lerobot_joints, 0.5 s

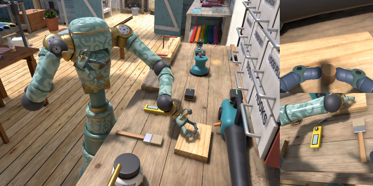R joints 46 33 -15 144 78 -93 124, 307 -46 261, 37 73 -58, 76 -59 -27, 83, tips 0 -50 96, 0 49 97. L joints 59 31 -67 71 4 -62 169, 594 225 47, 78 36 -51, 42 -91 0, 10, tips 0 12 84, 0 -8 84. Torso joints 438. Camera 1027 -237 607, -76 38 -52, 46 89 -2
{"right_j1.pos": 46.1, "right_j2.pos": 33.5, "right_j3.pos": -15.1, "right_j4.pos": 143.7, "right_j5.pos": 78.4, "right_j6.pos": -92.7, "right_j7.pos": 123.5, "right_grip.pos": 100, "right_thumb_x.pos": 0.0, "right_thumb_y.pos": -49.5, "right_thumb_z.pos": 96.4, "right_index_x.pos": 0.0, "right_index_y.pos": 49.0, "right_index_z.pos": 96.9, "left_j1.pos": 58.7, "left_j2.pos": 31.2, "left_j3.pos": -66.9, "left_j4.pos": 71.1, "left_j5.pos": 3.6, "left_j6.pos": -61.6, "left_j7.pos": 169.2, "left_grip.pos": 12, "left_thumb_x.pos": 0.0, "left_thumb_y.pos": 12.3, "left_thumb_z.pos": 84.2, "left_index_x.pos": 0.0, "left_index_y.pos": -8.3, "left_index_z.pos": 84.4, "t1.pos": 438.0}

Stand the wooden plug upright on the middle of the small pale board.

{"right_j1.pos": 45.9, "right_j2.pos": 33.5, "right_j3.pos": -15.1, "right_j4.pos": 143.8, "right_j5.pos": 78.3, "right_j6.pos": -92.6, "right_j7.pos": 123.4, "right_grip.pos": 100, "right_thumb_x.pos": 0.0, "right_thumb_y.pos": -49.5, "right_thumb_z.pos": 96.5, "right_index_x.pos": 0.0, "right_index_y.pos": 49.0, "right_index_z.pos": 96.9, "left_j1.pos": 55.2, "left_j2.pos": 29.4, "left_j3.pos": -62.6, "left_j4.pos": 68.8, "left_j5.pos": 0.3, "left_j6.pos": -59.6, "left_j7.pos": 167.6, "left_grip.pos": 0, "left_thumb_x.pos": 0.0, "left_thumb_y.pos": 10.1, "left_thumb_z.pos": 83.3, "left_index_x.pos": 0.0, "left_index_y.pos": -5.3, "left_index_z.pos": 82.9, "t1.pos": 438.7}
